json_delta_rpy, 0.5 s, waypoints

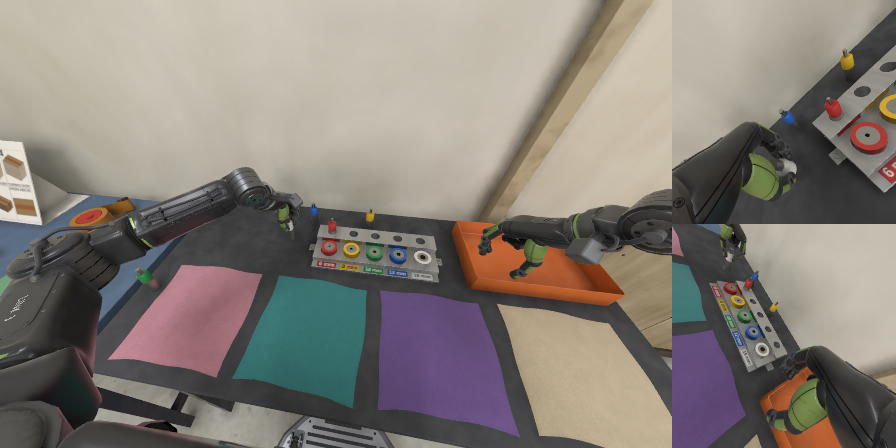R 441 -286 1018, 0 0 -100, 84 55 0, 52, tips 15 13 125, 24 80 126, 6 81 126, -10 40 66, -21 39 59. L 564 223 935, 0 0 -100, -99 16 0, 17, tips 15 -32 124, 24 -61 125, 5 -66 125, -9 -41 57, -21 -41 52. Base. Head 9 43. Camera 105 12 1397, 72 11 -69, 15 -99 0

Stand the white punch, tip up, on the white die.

{"right": {"position": {"x": -0.1, "y": -0.6, "z": -0.1}, "thumb": {"thumb_x": -0.1, "thumb_y": -0.8, "thumb_z": 0.0}, "index": {"index_x": 0.0, "index_y": 0.3, "index_z": 0.0}, "middle": {"middle_x": 0.0, "middle_y": -0.2, "middle_z": 0.0}, "ring": {"ring_x": -0.1, "ring_y": 0.1, "ring_z": -0.5}, "little": {"little_x": -0.5, "little_y": 0.0, "little_z": 0.0}}, "left": {"position": {"x": -30.6, "y": -65.3, "z": 60.0}, "rotation": {"roll": 0.3, "pitch": 0.1, "yaw": -6.9}, "grip": 0.01, "thumb": {"thumb_x": 2.1, "thumb_y": -19.2, "thumb_z": -6.0}, "index": {"index_x": -1.9, "index_y": 9.0, "index_z": -3.0}, "middle": {"middle_x": 0.0, "middle_y": 11.0, "middle_z": -4.0}, "ring": {"ring_x": -0.8, "ring_y": -2.7, "ring_z": -1.7}, "little": {"little_x": 0.3, "little_y": 0.0, "little_z": -0.2}}, "base": {"forward": -0.1, "left": 0.1, "turn_left": 0.0}}
